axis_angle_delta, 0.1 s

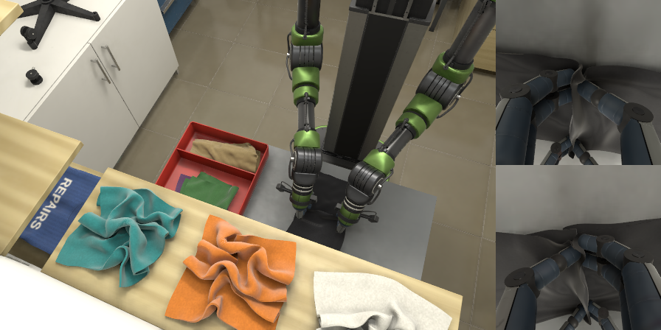R 505 -70 18, -9 10 -99, -100 0 9, 0, tips 0 -6 142, 12 8 145, -12 8 145. L 505 53 18, -10 -10 -99, 100 -2 -10, 0, tips 0 7 143, 12 -11 145, -12 -9 145. Base. Camera 975 12 1183, -42 -24 -88, -37 92 -8

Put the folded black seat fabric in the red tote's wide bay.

right position: 0.0 0.0 1.0; rotation: 0.52 -0.85 0.00 0.9; gripper: 0.0; thumb: 0.0 0.0 0.1; index: 0.0 -0.1 0.0; middle: 0.0 -0.2 0.0
left position: 0.0 0.0 1.0; rotation: 0.05 -0.90 0.43 1.2; gripper: 0.0; thumb: 0.0 -0.3 -0.1; index: 0.0 0.4 -0.1; middle: 0.0 0.4 -0.1
base: 0.0 0.0 0.0
